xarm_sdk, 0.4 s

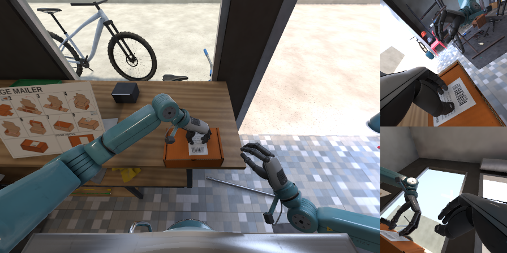R 358 -185 161, 74 59 -33, 36 6 93, 12, tips 15 33 124, 21 61 125, 5 60 125. L 442 -30 101, 0 0 -100, -19 98 0, 31, tips 15 -24 124, 21 -70 125, 4 -70 125. Base. Head 0 52. Camera 130 0 596, 62 0 -79, 0 -100 0
right.set_servo_cartesian([357.8, -184.7, 160.7, 109.4, -9.9, 125.0])
right.set_gripper_position(108)
right.move_thumb(15.0, 33.3, 124.4)
right.move_index(21.2, 60.6, 125.1)
right.move_middle(4.5, 60.5, 125.4)
left.set_servo_cartesian([441.5, -30.5, 100.8, 179.7, 0.1, -169.0])
left.set_gripper_position(275)
left.move_thumb(15.1, -23.9, 124.4)
left.move_index(21.4, -69.8, 125.4)
left.move_middle(3.8, -70.2, 125.1)
base.move(0.0, 0.0, 0.0)
head.move(0.1, 52.0)

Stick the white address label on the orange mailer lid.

right.set_servo_cartesian([357.8, -184.8, 160.7, 109.3, -9.8, 124.9])
right.set_gripper_position(110)
right.move_thumb(14.8, 33.0, 124.5)
right.move_index(21.2, 60.7, 125.7)
right.move_middle(4.6, 60.6, 125.4)
left.set_servo_cartesian([413.2, -30.5, 97.9, 179.7, 0.1, -169.0])
left.set_gripper_position(277)
left.move_thumb(15.0, -24.1, 124.4)
left.move_index(21.4, -69.5, 125.5)
left.move_middle(3.8, -70.5, 125.2)
base.move(0.1, 0.1, 0.0)
